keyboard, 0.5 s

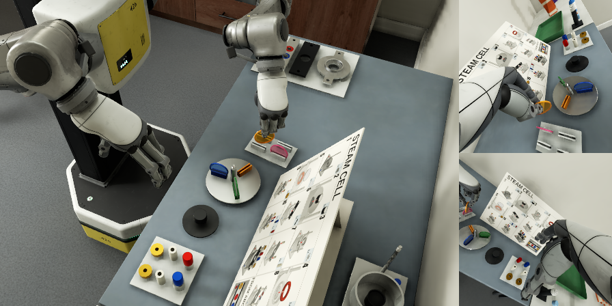R -162 625 468, 0 100 0, 92 0 -40, 104, tips 9 -10 133, 25 112 135, 7 113 135, -11 113 131. L 96 797 684, 2 100 -4, -11 5 99, 0, tips 17 -44 134, 18 -57 135, 7 -49 68, -11 -47 60. Camera 933, 1 79 61, 100 -1 0

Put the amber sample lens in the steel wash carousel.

L> a38 f21 s29 k2 q19
